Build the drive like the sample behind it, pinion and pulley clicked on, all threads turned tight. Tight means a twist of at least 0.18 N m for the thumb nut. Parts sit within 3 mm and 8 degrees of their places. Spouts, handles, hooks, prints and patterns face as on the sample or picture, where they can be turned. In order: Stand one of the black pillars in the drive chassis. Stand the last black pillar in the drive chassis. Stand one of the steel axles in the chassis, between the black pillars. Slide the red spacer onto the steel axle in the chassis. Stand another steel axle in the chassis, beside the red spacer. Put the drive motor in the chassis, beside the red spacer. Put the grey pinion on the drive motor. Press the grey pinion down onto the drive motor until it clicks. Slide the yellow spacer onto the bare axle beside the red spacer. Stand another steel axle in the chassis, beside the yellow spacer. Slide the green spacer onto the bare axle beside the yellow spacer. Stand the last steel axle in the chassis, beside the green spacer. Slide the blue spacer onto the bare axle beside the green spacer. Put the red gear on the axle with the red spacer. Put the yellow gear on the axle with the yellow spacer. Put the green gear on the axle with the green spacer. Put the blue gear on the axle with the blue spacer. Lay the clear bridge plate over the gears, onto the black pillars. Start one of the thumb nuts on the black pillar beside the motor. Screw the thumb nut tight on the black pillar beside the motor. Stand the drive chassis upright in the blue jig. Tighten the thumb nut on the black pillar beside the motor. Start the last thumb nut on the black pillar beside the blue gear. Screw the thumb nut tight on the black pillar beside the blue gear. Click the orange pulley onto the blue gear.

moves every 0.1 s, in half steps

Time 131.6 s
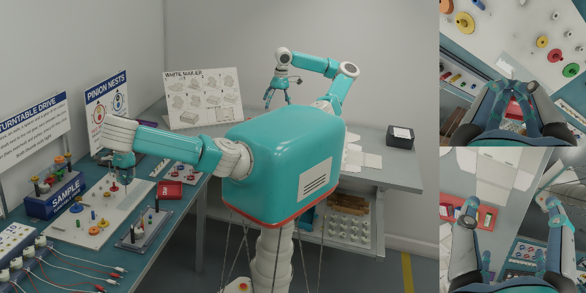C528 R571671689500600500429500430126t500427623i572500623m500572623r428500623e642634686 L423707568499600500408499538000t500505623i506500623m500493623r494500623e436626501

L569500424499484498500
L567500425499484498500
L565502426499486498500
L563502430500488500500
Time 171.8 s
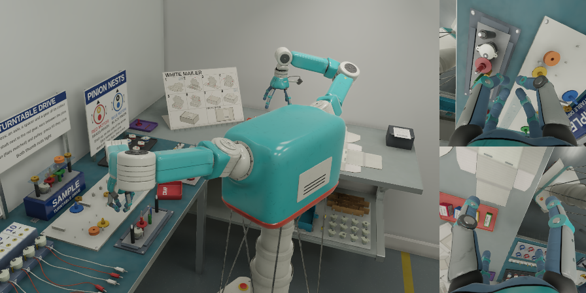C528 R571671689500600500429500430126t500427623i572500623m500572623r428500623e642634686 L423709534501600501431501428019t500516623i516500623m500484623r484500623e452633470

L423528514499514503500
L436524513499510503500
L451520510498508501500
L470514506
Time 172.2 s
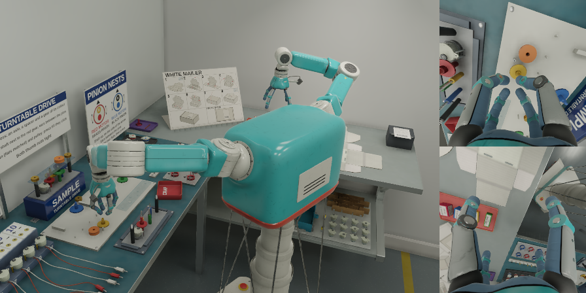C528 R571671689500600500429500430126t500427623i572500623m500572623r428500623e642634686 L409715537500600500425500434019t500516623i516500623m500484623r484500623e444631480

L487510502
L497504499
L499500498
hold
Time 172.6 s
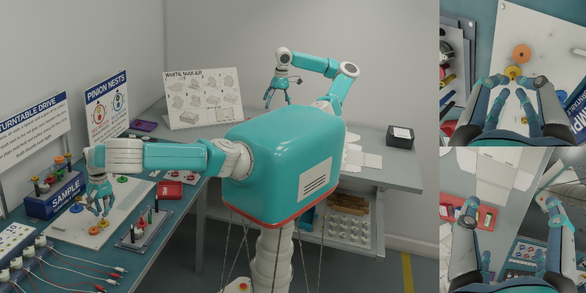C528 R571671689500600500429500430126t500427623i572500623m500572623r428500623e642634686 L407716537500600500425500434019t500516623i516500623m500484623r484500623e443631482

hold
L502498499
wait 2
L502506499
L502514499503502501500
L501524497
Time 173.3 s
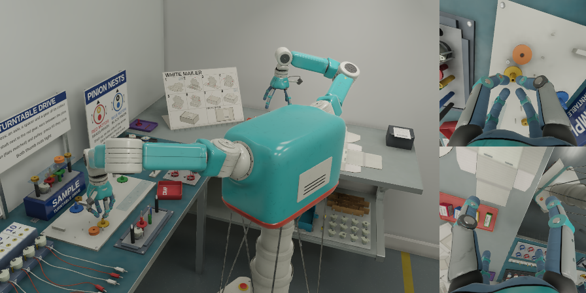C528 R571671689500600500429500430126t500427623i572500623m500572623r428500623e642634686 L407718537500600500424500435019t500516623i516500623m500484623r484500623e442632482

L501528497t500496500i497500500m500503500r503500500
L502522499t500495500i496500500m500504500r504500500
L500514500m500504500
Lt500495500i496500500m500505500r504500500
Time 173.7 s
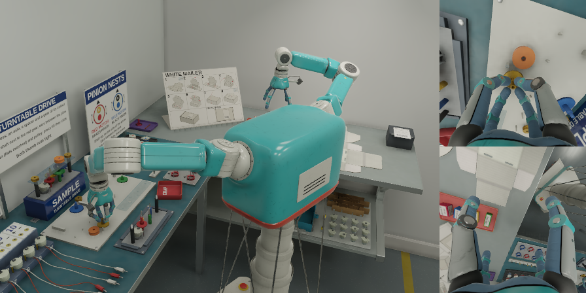C528 R571671689500600500429500430126t500427623i572500623m500572623r428500623e642634686 L407723537500600501424500435012t500512623i513500623m500487623r487500623e441633484

Lt500495500i496500500m500505500r504500500
L502498499i496500500m500505500r504500500
Lt500500499i495500500m500501500r505500500
Lt500501499i495500500m500500499r501500500
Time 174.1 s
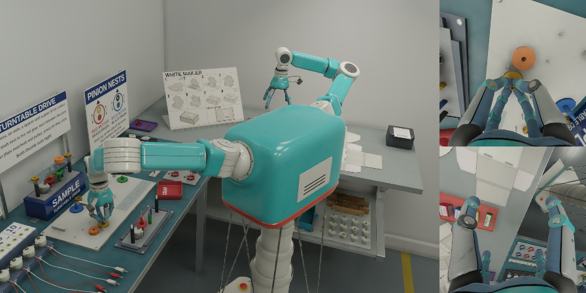C528 R571671689500600500429500430126t500427623i572500623m500572623r428500623e642634686 L407724537500600501424500435006t500509624i510500623m500489624r490500624e441633484

Lt500496498i496500498m500506497r505500497
L500496500t500489495i487500491m500516491r514500491
L500486500t500484491i480500485m500523486r522500485
L503470501500504500500t500488493i484500489m500518489r517500489
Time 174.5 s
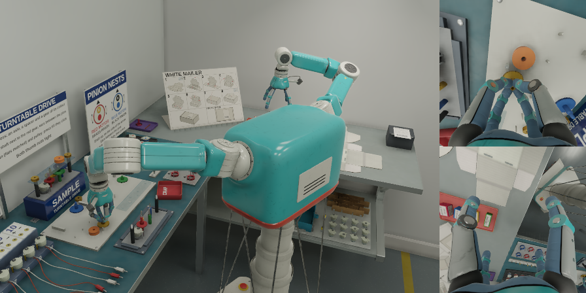C528 R571671689500600500429500430126t500427623i572500623m500572623r428500623e642634686 L407723537500600501424500435003t500508623i508500622m500491623r491500623e441632484

L514452500500518500500i485500491r517500490
L527440501500534500500t500488493
L544444501500546500500
L559456501500556500500
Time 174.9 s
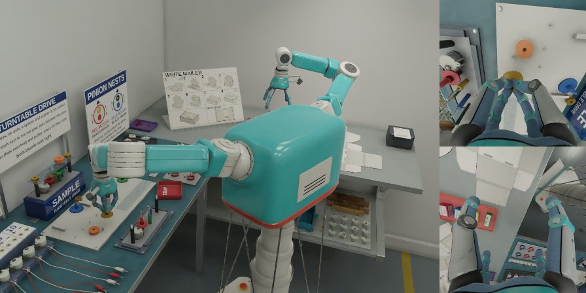C528 R571671689500600500429500430126t500427623i572500623m500572623r428500623e642634686 L413712537500600501412500453003t500508623i508500622m500491623r491500623e446631478

L563466500500560500500
L563472500500560500500
L566476501500560500500
L566476501500560500500
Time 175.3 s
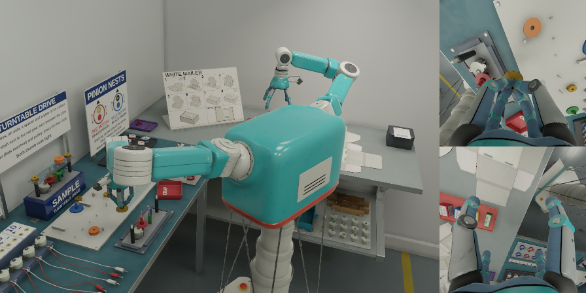C528 R571671689500600500429500430126t500427623i572500623m500572623r428500623e642634686 L426706537499600501400499496003t500508623i508500622m500491623r491500623e451632471

L564476502500558500500
L563476500499554498500
L559480501499546498500
L552484501500538500500
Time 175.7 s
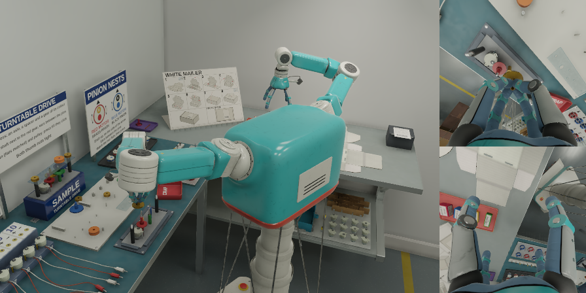C528 R571671689500600500429500430126t500427623i572500623m500572623r428500623e642634686 L440702537499600500406499535003t500508623i508500622m500491623r491500623e454633468

L536494499500524500500
L519500499500514500500
L509502499
L504500499
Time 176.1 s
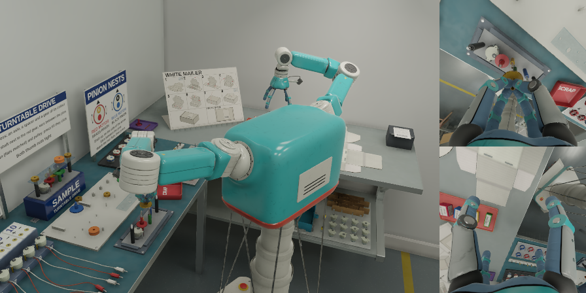C528 R571671689500600500429500430126t500427623i572500623m500572623r428500623e642634686 L445702537499600500412499547003t500508623i508500622m500491623r491500623e455633467

Lt500487492i486500491m500518489r516500490
hold
hold
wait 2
L493506497
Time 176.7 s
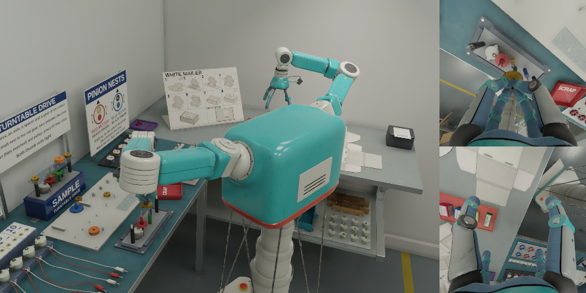C528 R571671689500600500429500430126t500427623i572500623m500572623r428500623e642634686 L445702537499600500412499547003t500508623i508500622m500491623r491500623e455633467

L484514494i487500492r516500491
L480516492
L483514492502500499500
L492514496
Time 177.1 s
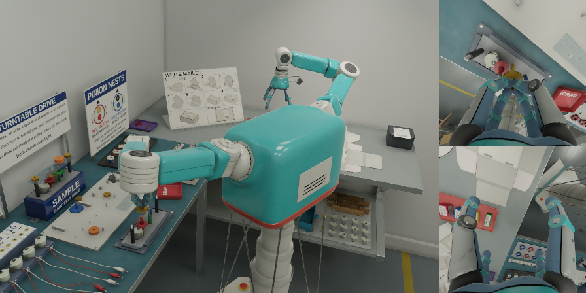C528 R571671689500600500429500430126t500427623i572500623m500572623r428500623e642634686 L441706536500600501412500547003t500508623i508500622m500491623r491500623e455633467

L496514498
L500516500
L502522499
L503528501
